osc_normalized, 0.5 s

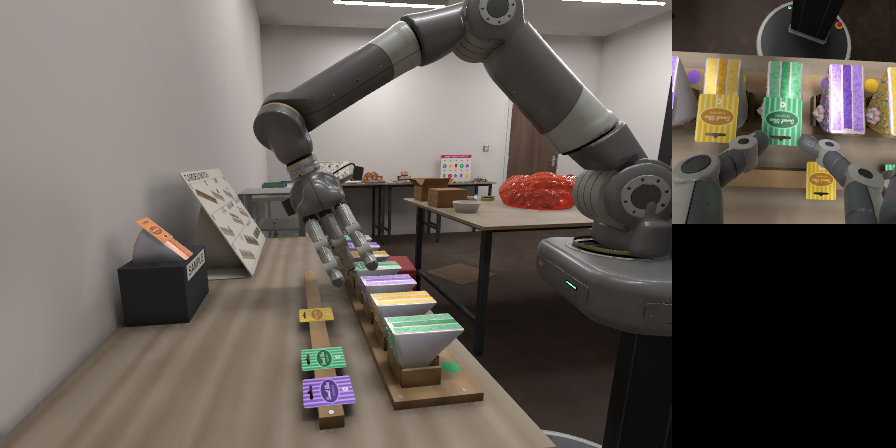R 554 55 883, -39 -12 -91, -30 95 0, 32, tips 0 -29 176, 30 122 159, 0 26 178, -30 122 159. Base. Camera 453 682 1071, 18 -96 -19, -98 -18 -1

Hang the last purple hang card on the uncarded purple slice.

[0.000, 0.050, 0.043, 0.000, 0.000, 0.000, 0.51, 0.000, 0.000, 0.000, 0.000, 0.000, 0.000, 0.000, 0.000, 0.000, 0.000, 0.000, 0.000, 0.000, 0.000, 0.000]
